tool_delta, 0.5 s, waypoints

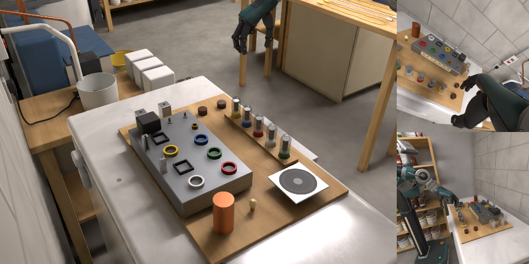R 142 435 988, 1 100 0, -92 0 -40, 65, tips 15 6 124, 24 85 126, 6 88 125, -10 40 66, -21 39 60. Base. Camera 652, -3 60 80, 100 4 0

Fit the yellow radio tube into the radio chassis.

R534570581499500489477t500511500i500490500m501487500r500500501l500500500 B500500500
